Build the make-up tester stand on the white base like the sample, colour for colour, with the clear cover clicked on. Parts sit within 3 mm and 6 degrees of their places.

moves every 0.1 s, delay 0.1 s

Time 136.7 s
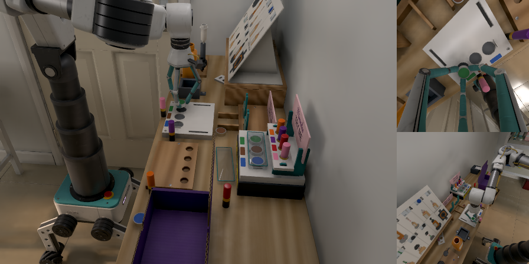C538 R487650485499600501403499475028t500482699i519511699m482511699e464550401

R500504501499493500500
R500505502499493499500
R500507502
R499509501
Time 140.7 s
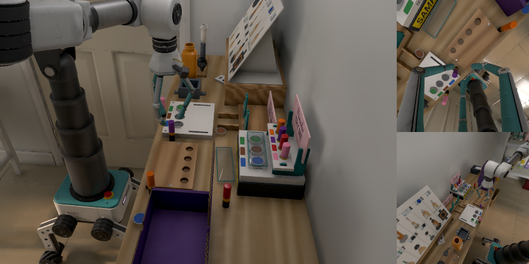C538 R479631433500600500401500489048t500469699i527515699m474515699e425541365

R488498429499509500500
R489498429499509500500
R489498429499509500500
R489500429499509500500
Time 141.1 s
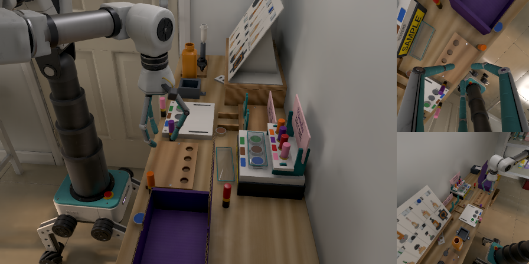C538 R476631410500600500400500499048t500469699i527515699m474515699e404543358

R489502429499509500500
R489507430499509500500
R489514432499508500500
R490525440499508500500
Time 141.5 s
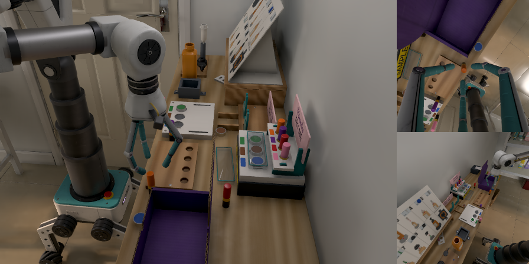C538 R472633386500600500400500509048t500469699i527515699m474515699e388546356

R491538451499507500500
R494543465499505500500
R496541480499503500500
R498529491
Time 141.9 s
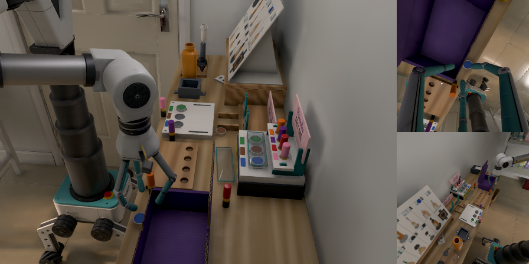C538 R470645370499600500401499517048t500469699i527515699m474515699e382548356

R498516498
hold
hold
hold
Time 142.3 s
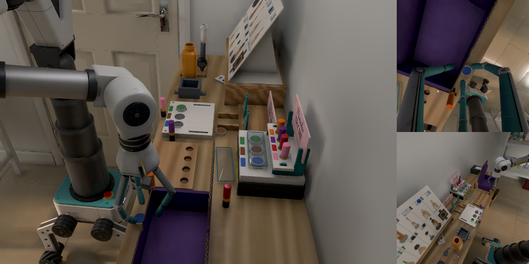C538 R469651368499600500402500517048t500469699i527515699m474515699e383549356

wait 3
R500498502
hold
hold
R500507502501501500500
R500515502
R499520502
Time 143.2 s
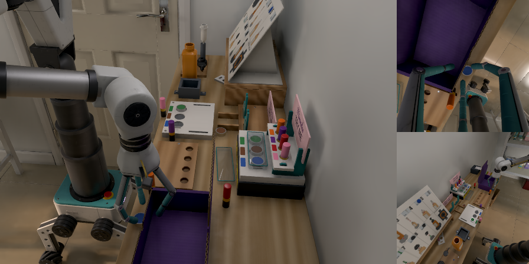C538 R470652369500600500402500518048t500469699i527515699m474515699e383549356

R499519502t500503500i498499500m502499500
R499513502t500505500i496498500m504498500
R499507502t500505500
Rt500504500i496498500m503498500
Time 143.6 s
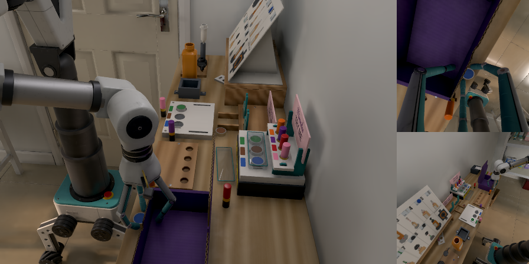C538 R470658369499600501402499518041t500473699i524514699m477514699e386550356

R499500501t500501500i498499500
Rt500506498i492496498m508496498
Rt500511497i486492496m514492496
Rt500513496i482490494m518490494
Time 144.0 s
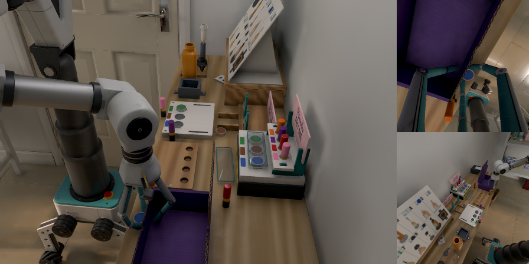C538 R470659369500600501402499518035t500477699i522512699m479512699e386550356

hold
Rt500490503i500505501m500506501
Rt500487505i500506502m500507502
R499499504t500489504m500507502
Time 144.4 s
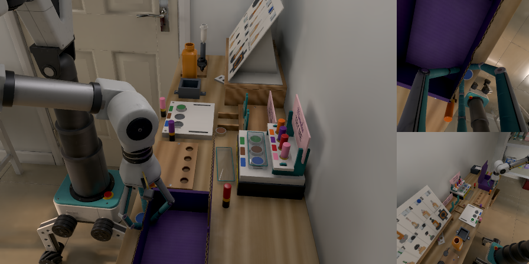C538 R470659369500600501402499518027t500484697i521508699m480507698e386550356

R498499508t500499501i498503501
R497499513t500502499
R497499516i497500500m502500500
R497498517i497499499m502499499
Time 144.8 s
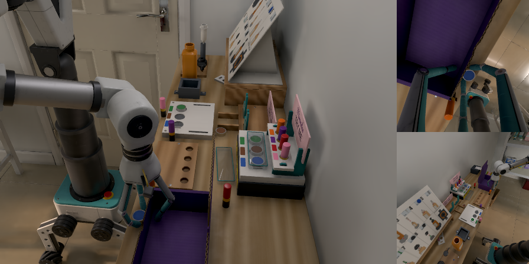C538 R469659371500600500402499518038t500476700i522514701m478514701e386550356

R498498516m503499499
R498498513t500495500i502501498m498501499
R499499509t500493500i505503499m495503499
Ri506503499m494503499
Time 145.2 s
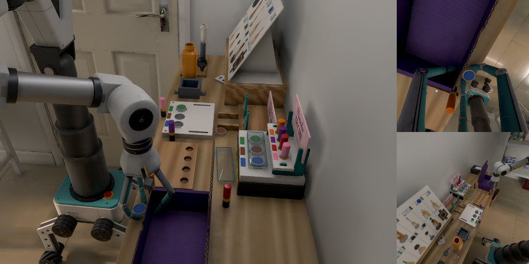C538 R469659376500600500402499518041t500473700i522515699m477515700e386550356

Ri504501500m497501500
Ri501499500m499499500
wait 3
R499487501500502500500
R499473501500504500500
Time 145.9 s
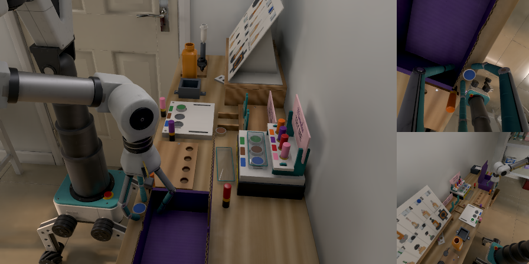C538 R469659376500600501402499518049t500469700i527516699m473516699e387550356

R499457501500511499500
R498446501500517500500
R497440501500521500500
R498437501500523500500t500501500i499499500m502499500
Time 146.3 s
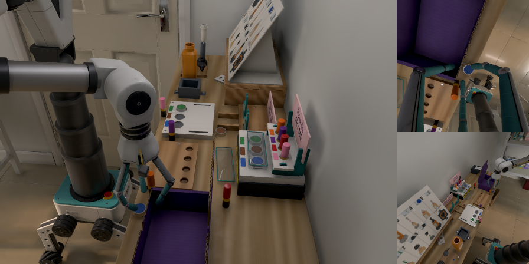C538 R469648376500600501404500528049t500469700i527516699m473516699e383549356

R497437502500524501500t500505499i495497499m505497499
R496438502500524501500t500501500i499499500m501499500
R495440502500524501500
R493447502500523500500
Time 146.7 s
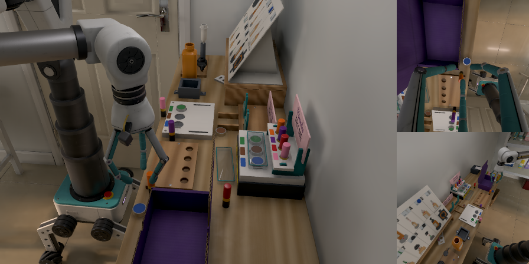C538 R468628376500600501415500552042t500472699i524514699m476514699e379547356

R491468502500521500500
R490493502500519501500
R491522502500519501500
R493542502500521501500
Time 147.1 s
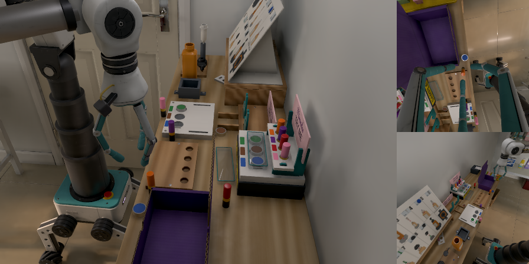C538 R466615377501600500430500572045t500471700i525514699m474514699e376546356

R495555501500523500500
R496559501500524500500
R497559501499523500500
R498557502499522499500
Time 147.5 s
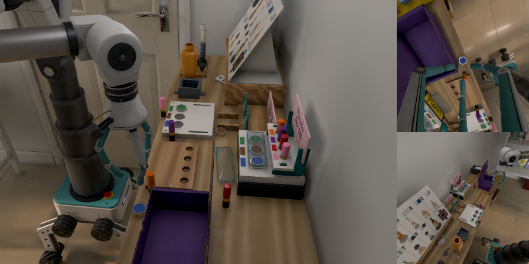C538 R464629377500600501448499585045t500471700i525514699m474514699e376547356

R499547502499518499500
R499535501500514499500
R499520501
hold
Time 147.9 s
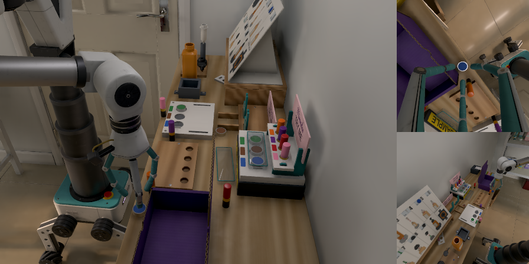C538 R464648377500600500471500596045t500471700i525514699m474514699e379549356

R498502502500502500500
hold
hold
hold
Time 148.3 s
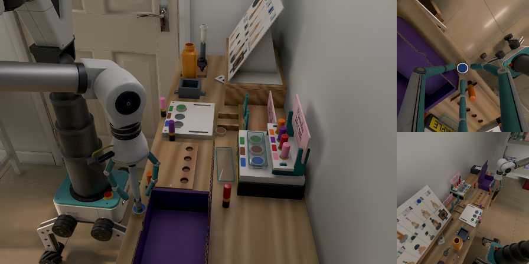C538 R464651377500600500475500597045t500471700i525514699m474514699e379549356

R500507501
R501516501
R501521501
R501519501t500503500i498499500m502499500
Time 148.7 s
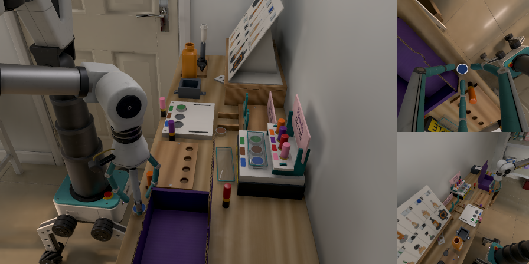C538 R464654377500600500475500597045t500471700i525514699m474514699e380549356

R499513501t500505500i496498500m504498500
R499507501t500505500
Rt500505500i496498500m504498500
Rt500505500i497498500m504498500
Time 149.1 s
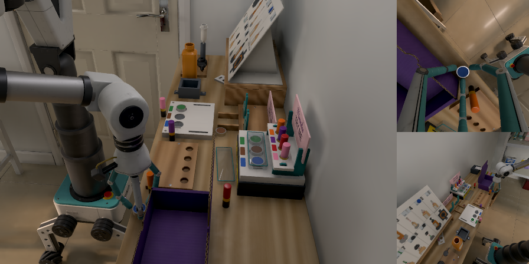C538 R464658377500600500475500597036t500476700i521512699m478512699e382550356

Rt500505500i497498500m504498500
Rt500501500i501500500m504498500
Rt500504499i496498499m504498499
Rt500510496i488493496m511494496
Rt500512496i485492495m512492495
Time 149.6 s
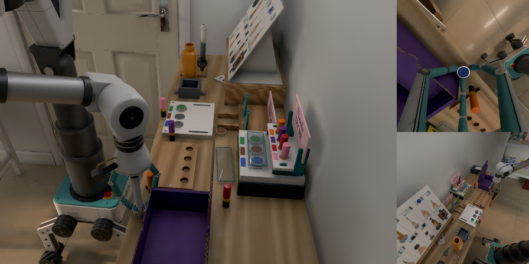C538 R464659377500600500475500597030t500480700i520512699m482511699e382550356

Rt500510497
R499491501i487491496
R499477502500499500500m512493496
R500459503500498500500
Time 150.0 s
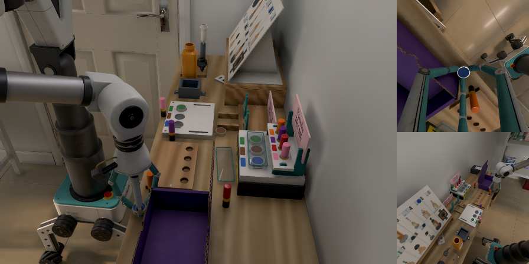C538 R464658377500600500475500597029t500481699i519512699m482511699e382550356

R502444505499497500500
R506436510500496500500
R511436517500495500500t500510497i486491495m513492495
R517445525500494500500t500511497i485490495m514492495
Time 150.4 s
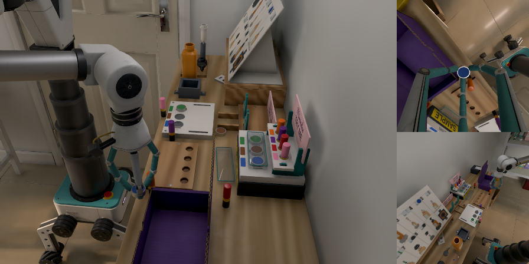C538 R466640378500600500472500596029t500481699i519512699m482511699e379548356

R524460534500493500500i484490495m514491495
R528476544500492501500i484489494m515491495
R530489553500491501500t500512496e550499503
R528497562500490500500e552500506
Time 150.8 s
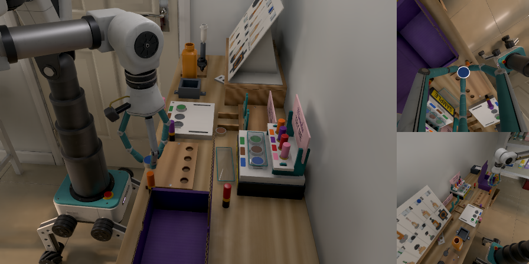C538 R474628389500600500464500593028t500481699i519511699m482510699e386548356

R522500567500489500500i483489494m516491494e551499508
R516502570500489500500t500513496
R511502572500489500500i482488493
R507502573500489500500m517490494
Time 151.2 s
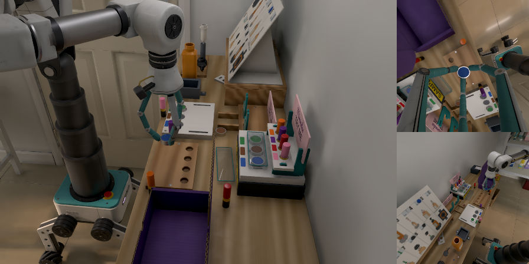C538 R481628411500600500453500588028t500481699i519511699m483511699e405547358

R504502573501489499500i481488493
R503503573501489499500t500514496e549502521
R501506573501489500500
R501511571500489500500
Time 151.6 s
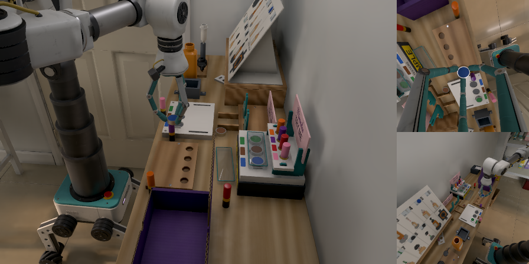C538 R484630435500600500442500582028t500481699i519511699m483511699e422549364

R500519568500490500500
R500530560501491500500
R499541549501492500500
R500545534501494500500
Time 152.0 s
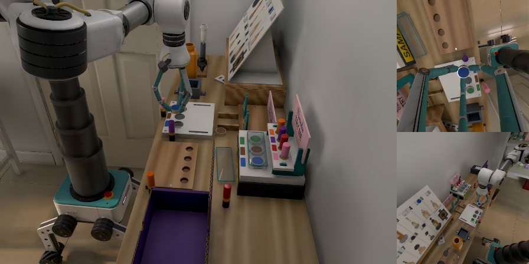C538 R484637456500600500433500574028t500481699i519511699m483511699e440552375

R499541520
R499530510500498499500
hold
hold
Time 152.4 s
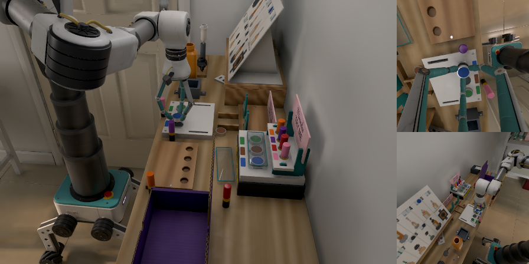C538 R484650463500600500430500571028t500481699i519511699m483511699e447560381

R499501501
hold
hold
hold
hold
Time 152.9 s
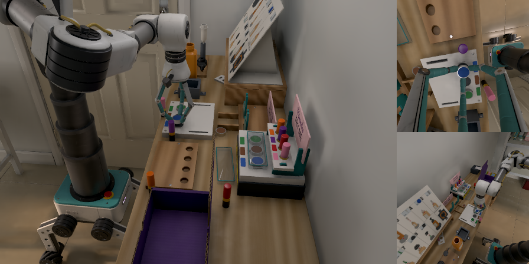C538 R484651463500600500430500571028t500481699i519511699m483511699e447562381

R500501501
R501503500
R500507500
R500509501
R499508501
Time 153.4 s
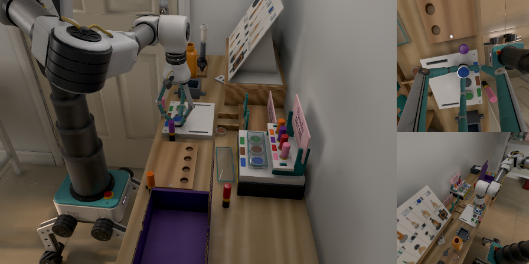C538 R485652462500600500430500571028t500481699i519511699m483511699e447562381

R499505501
R499502501
hold
hold
